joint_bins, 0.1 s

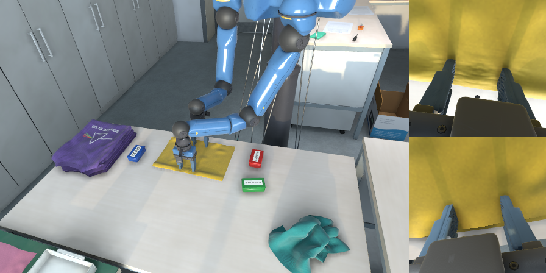R joints -31 8 101 0 -109 -7, 422 -13 815, 0 0 -100, 60 -80 0, 56. L joints -14 24 78 0 -102 -129, 564 94 815, 0 0 -100, -61 80 0, 56. Torso joints 661. Base. Camera 919 925 1713, -38 -68 -63, -84 54 -8

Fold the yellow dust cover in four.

128 128 126 128 129 128 152 128 128 127 128 129 128 151 128 128 128 128
